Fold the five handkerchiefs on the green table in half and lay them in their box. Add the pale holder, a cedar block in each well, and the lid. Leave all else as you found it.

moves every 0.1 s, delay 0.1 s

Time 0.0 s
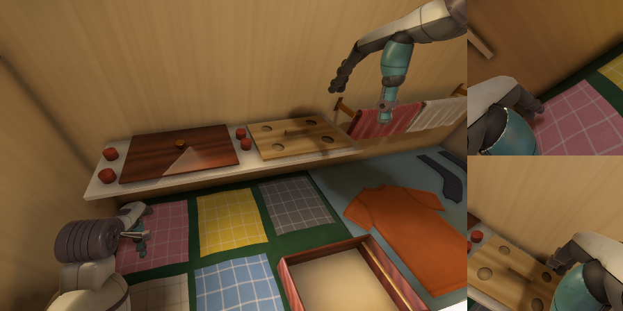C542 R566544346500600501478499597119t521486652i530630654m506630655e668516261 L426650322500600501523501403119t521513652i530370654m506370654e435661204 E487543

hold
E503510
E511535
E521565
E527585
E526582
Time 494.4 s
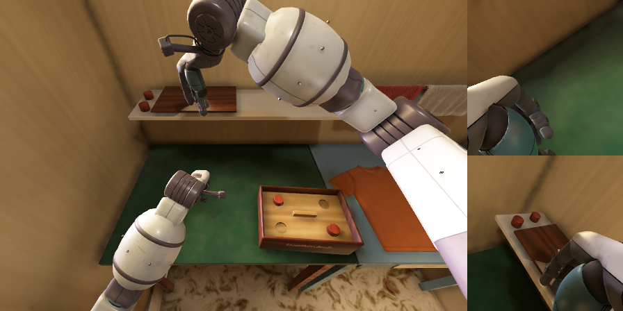C544 R471568374500600501448499586050t521522653i530593655m506593655e591563333 L471658353500600502505502400017t521461653i530424654m506423654e413655241 E500546

R451498516501506501500e451491513
R453500517501506501500e452492510
R454502519501506500500e453492508
R455502521501506500500e454491506
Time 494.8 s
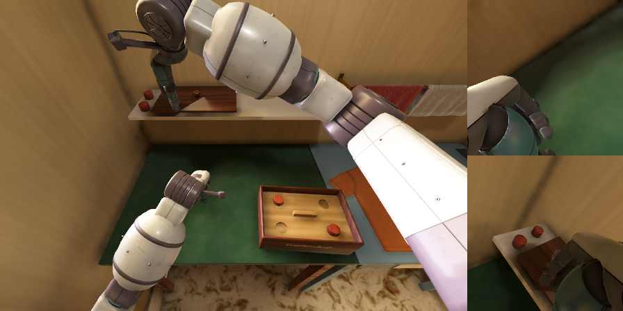C544 R451567380499600501456499590050t521522653i530593655m506593655e571559339 L471659353500600502505502400017t521461653i530424654m506423654e413655241 E500546

R456506523501506501500e455493504
R457509526501506501500
R458509528501506501500
R461511528501505500500e459489499
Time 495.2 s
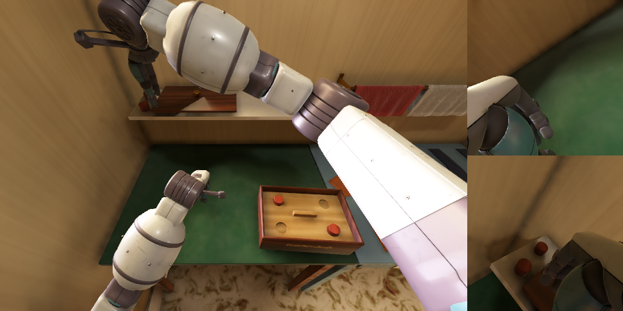C544 R433569390500600501464499593050t521522653i530593655m506593655e551556341 L471658353500600502505502400017t521461653i530424654m506423654e413655241 E500546

R465511526501505500500e467479499
R472508522e476473499
R480506517501503501500e485476498
R491504510e493486499
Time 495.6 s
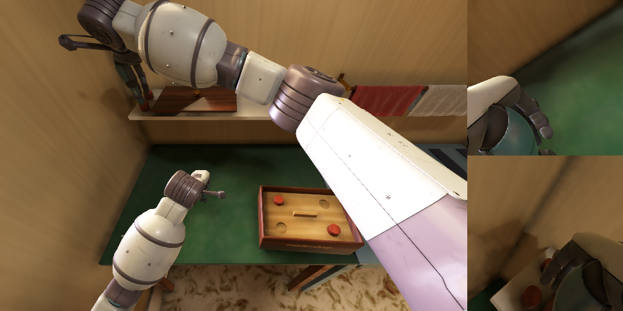C544 R420573399500600501470499595050t521522653i530593655m506593655e536548340 L471658353500600502505502400017t521461653i530424654m506423654e413655241 E500546

R498502505
hold
hold
hold
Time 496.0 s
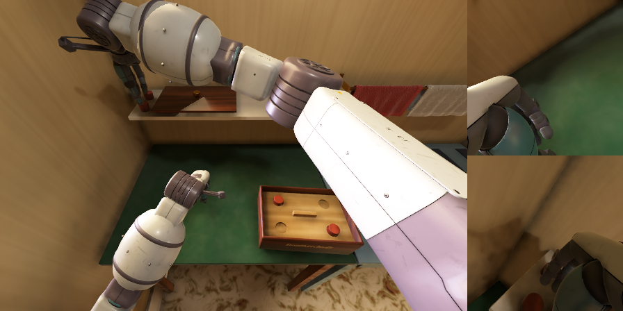C544 R418574401500600502471498596050t521522653i530593655m506593655e534545340 L471659353500600502505502400017t521461653i530424654m506423654e413655241 E500546

R498504501e501498500
R497508503e500496500
R497511504e500495500
R499511503e501495500
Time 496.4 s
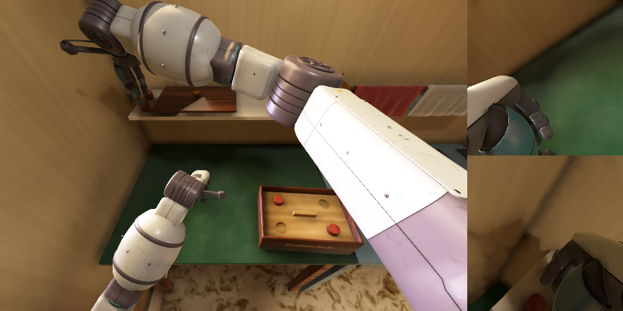C544 R417576402500600502471498596050t521522653i530593655m506593655e534544340 L471658353500600502505502400017t521461653i530424654m506423654e413655241 E500546

R499511502e503495500
R500511501e504495500
R500512500e503496501
R501510500e503496501
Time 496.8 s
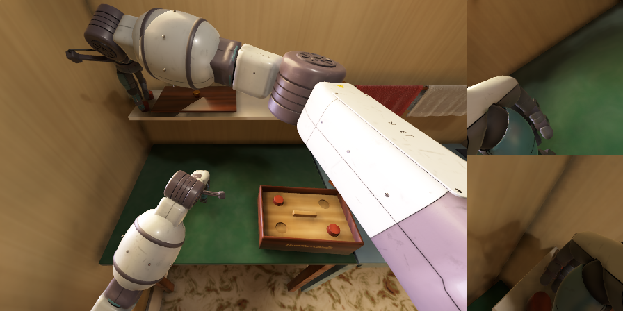C544 R417581403500600502471498596050t521522653i530593655m506593655e534542340 L471659353500600502505502400017t521461653i530424654m506423654e413655241 E500546

R501508500e502498500
hold
hold
hold
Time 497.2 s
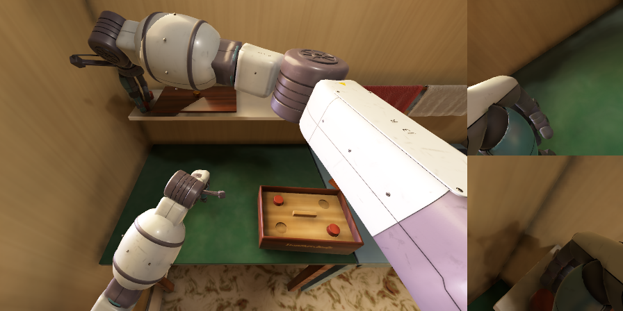C544 R417583403499600502471498596050t521522653i530593655m506593655e535541340 L471659353500600502505502400017t521461653i530424654m506423654e413655241 E500546

hold
Rt500506500i500495499m500495499
Rt500507500i500493499m500494499
Ri500494500m500494500
Rt500505500i500496500m500495500
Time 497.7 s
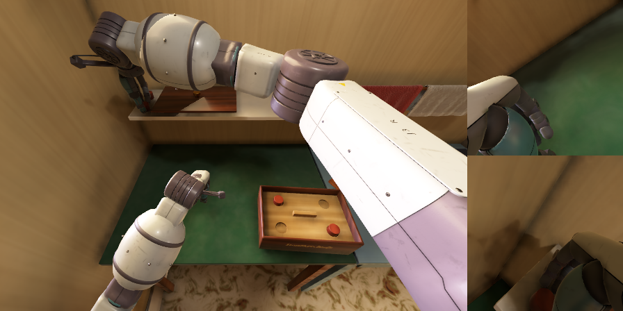C544 R417583403499600502471498596042t521527653i530589654m506589654e535541340 L471659353500600502505502400017t521461653i530424654m506423654e413655241 E500546

Rt500504500i500496500m500495500
Rt500504500i500495500m500495500
Rt500504500i500495500m500495500
Rt500504500i500495500m500495500
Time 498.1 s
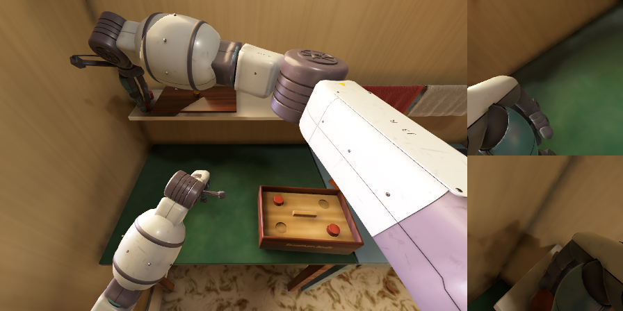C544 R417583403499600502471498596031t521532653i530584654m506583654e535541340 L471659353500600502505502400017t521461653i530424654m506423654e413655241 E500546

Rt500499500i500501500m500495500
Rt500502500i500498500m500499500
Rt501507498i500496499m500499499
Rt501511498i500494499
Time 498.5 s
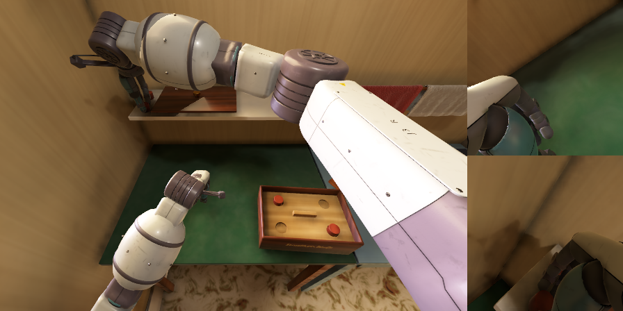C544 R417583403499600502471498596029t521531654i530582655m506579655e535541340 L471659353500600502505502400017t521461653i530424654m506423654e413655241 E500546

Rm500498499
Ri499493498m500497499
hold
Rt500509498m501496499
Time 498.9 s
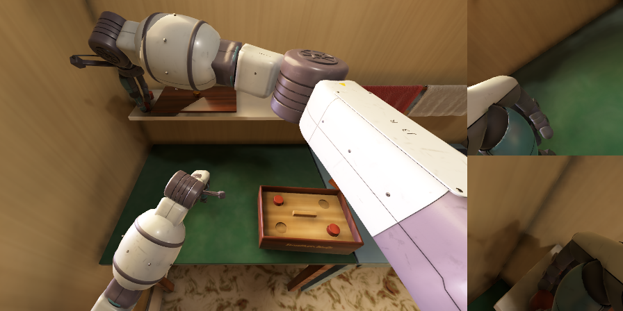C544 R417583403499600502471498596026t521534653i530582655m505580654e535541340 L471659353500600502505502400017t521461653i530424654m506423654e413655241 E500546

Rt500510498
hold
Rm500497499
Rt501511498
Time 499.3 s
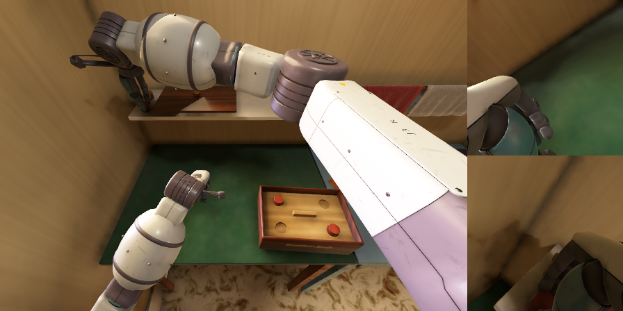C544 R417583403499600502471498596026t521534653i530581655m506580655e535541340 L471659353500600502505502400017t521461653i530424654m506423654e413655241 E500546

Rt501511497i500493498
R500498500
R500490500t501512497i500492498m500496499e501486500
R500481500e502474499
R502473498e503473499
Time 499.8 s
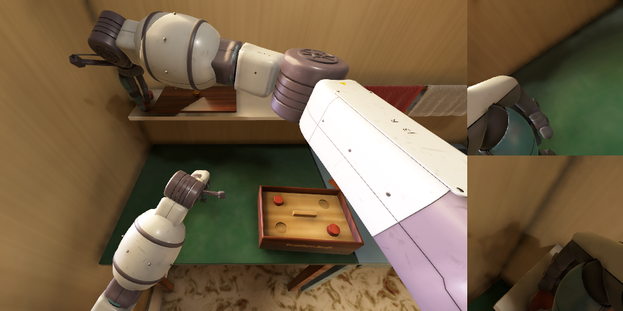C544 R417582402500600502471498596026t521534653i530581655m506580655e535539340 L471659353500600502505502400017t521461653i530424654m506423654e413655241 E500546

R506471494500499500500e508483500
R519475485500496500500e524495503
R531480476500495500500
R539487473500494500500
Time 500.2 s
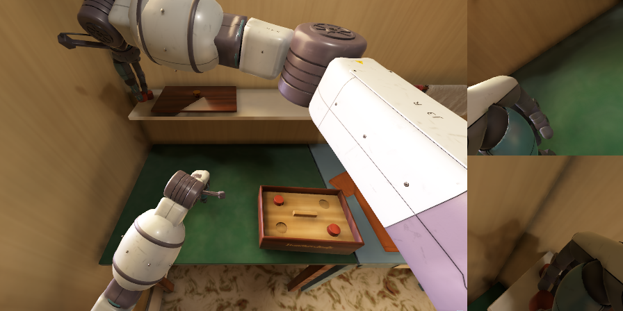C544 R420571400500600502469498595026t521534653i530581655m505579655e540531340 L471658353500600502505502400017t521461653i530424654m506423654e413655241 E500546

R540494473499495500500
R540498474498495500500
R540499475499495500500e548502497
R541499477499495500500e548500495
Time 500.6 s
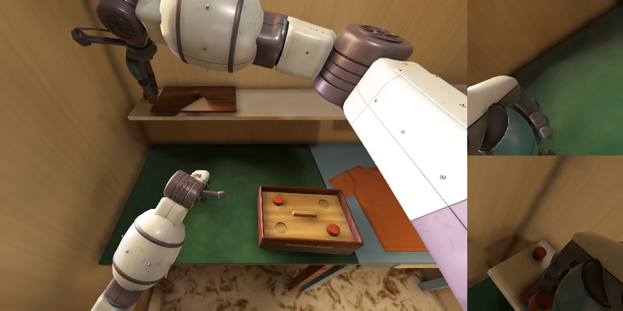C544 R435567389499600503462497592026t521534653i530581655m505579655e558532341 L471658353500600502505502400017t521461653i530424654m506423654e413655241 E500546

R543499477499495500500
R544500478498495499500
R544500480499494499500
R544500482499494499500e547504488
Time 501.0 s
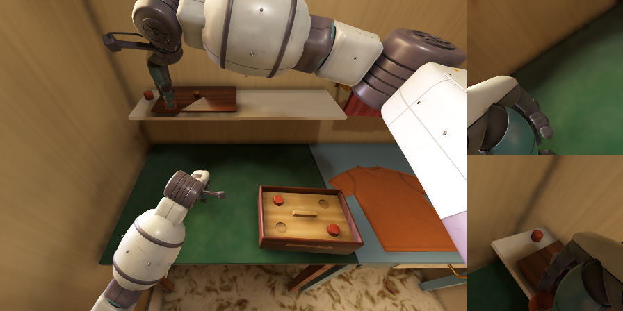C544 R452567380499600503456497590026t521534653i530581655m505579655e578534339 L471659353500600502505502400017t521461653i530424654m506423654e413655241 E500546

R545503483499494500500e548504485
R546503484499494500500e550504482
R548503485499494500500
R549505486498494500500
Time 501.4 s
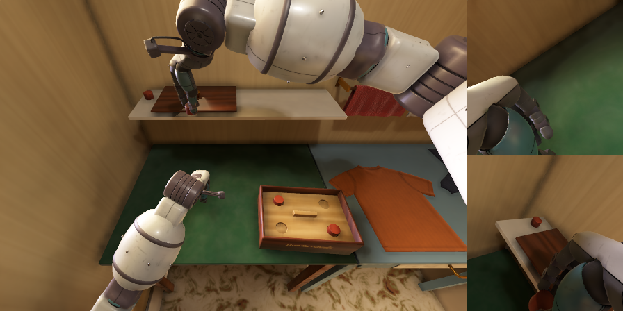C544 R470567373499600503448497585026t521534653i530581655m505579655e598535333 L471658353500600502505502400017t521461653i530424654m506423654e413655241 E500546

R548505487499494500500
R547505487499493499500
R546506486499493499500e545506471
R545506485499493500500e543506469
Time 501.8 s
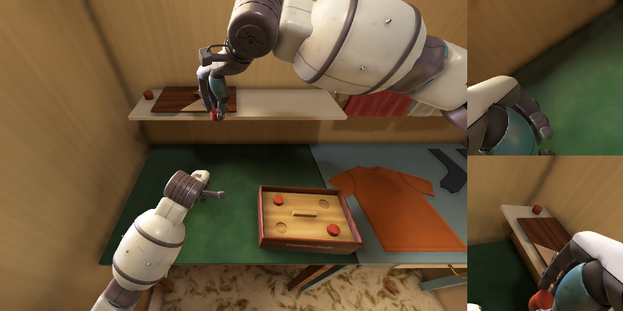C544 R489569367499600503441497581026t521534653i530581655m505579655e617540323 L471659353500600502505502400017t521461653i530424654m506423654e413655241 E500546

R543507485499493500500e541506468
R540508484499493500500e538507468
R537508483499492500500e535506467
R536510481499492500500
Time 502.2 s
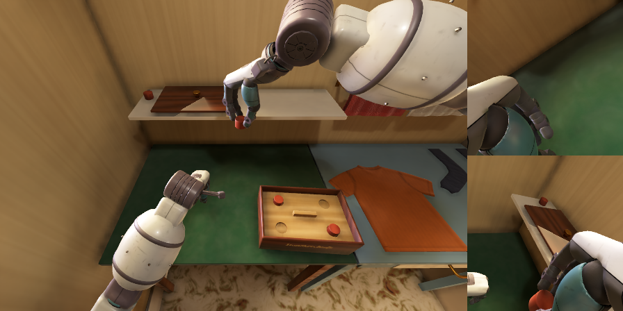C544 R507572361498600502433497574026t521534653i530581655m505579655e634542310 L471658353500600502505502400017t521461653i530424654m506423654e413655241 E500546

R535513479499491500500
R535519476499491500500
R535522475499491500500
R534526473499490500500
